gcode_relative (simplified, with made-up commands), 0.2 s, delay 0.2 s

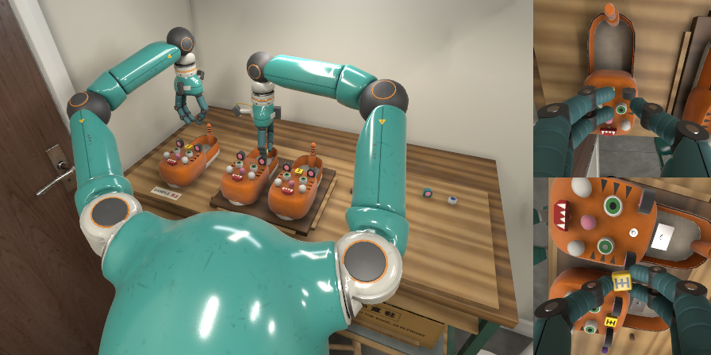R 477 36 162, -1 0 -100, 100 9 -1, 15, tips 0 -16 145, 12 15 146, -12 15 146. L 566 283 187, 0 1 -100, -19 -98 -1, 16, tips 0 17 146, 12 -16 147, -12 -16 146. Base. Camera -271 -163 678, 76 20 -62, 23 -97 -3

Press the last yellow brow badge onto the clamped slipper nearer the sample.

T1 G91 G1 X1.6 Y7.2 Z-3.3 A0.2 B0.2 C-3.0 S0.5
T2 G91 G1 X0.0 Y0.0 Z0.0 A0.0 B0.0 C0.0 S15.8
